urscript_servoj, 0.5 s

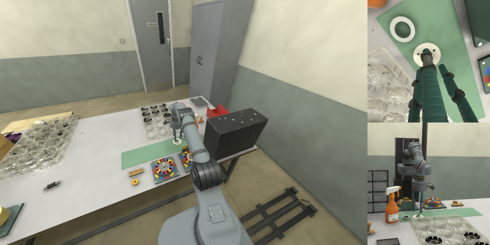R joints 13 -8 67 52 -20 72 50, 709 -73 54, 0 0 -100, -96 -27 0, 45. Torso joints 759. Base. Camera 19 139 821, 71 -28 -64, -37 -93 0
servoj([0.2186, -0.1385, 1.1718, 0.9128, -0.3452, 1.2494, 0.8743])
rq_move(164)
set_torso([0.759])
set_base([0.000, 0.000, 0.0000])

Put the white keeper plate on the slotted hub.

servoj([0.2183, -0.1373, 1.1832, 0.9100, -0.3426, 1.2391, 0.8781])
set_base([0.000, 0.000, -0.0002])
